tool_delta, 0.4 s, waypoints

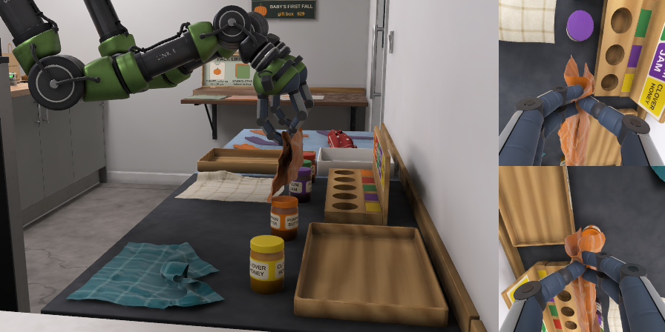R 69 187 1115, 15 99 -3, -97 15 18, 0, tips 0 -5 142, 12 6 145, -12 6 145. L 103 185 1307, 15 99 -3, 97 -15 -17, 0, tips 0 5 142, 12 -7 145, -12 -7 145. Base. Camera 399, 0 21 98, 100 0 0

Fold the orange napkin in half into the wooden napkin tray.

R491398517512500500500t500512494i500489495m500490496 L511602517488501500500t500489495i500510496m500510496 B500500500
